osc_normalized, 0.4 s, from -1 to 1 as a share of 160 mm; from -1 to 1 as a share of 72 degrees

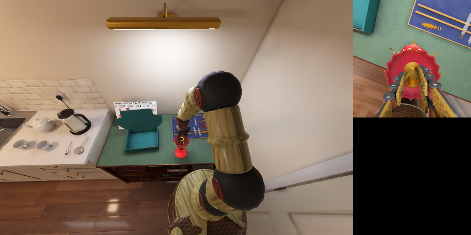R 441 -46 256, -1 0 -100, 8 -100 0, 27. Base. Camera 48 162 1080, 58 -24 -78, -38 -93 0

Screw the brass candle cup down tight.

[-0.003, -0.001, 0.000, 0.000, 0.000, 0.000, 0.33, 0.000, 0.000, 0.000]
